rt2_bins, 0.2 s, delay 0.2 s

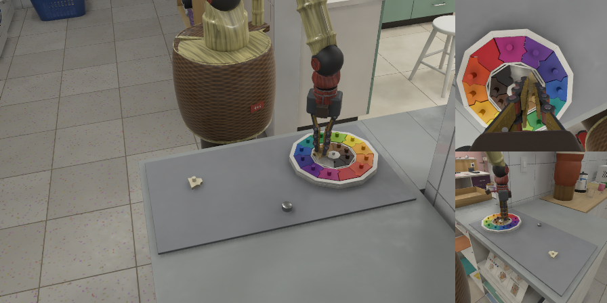R 572 -50 71, 0 0 -100, -80 -60 0, 9. Base. Camera 1355 -893 922, -67 44 -60, 58 81 -6

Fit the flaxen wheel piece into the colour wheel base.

0 128 128 126 128 128 133 243 128 128 128
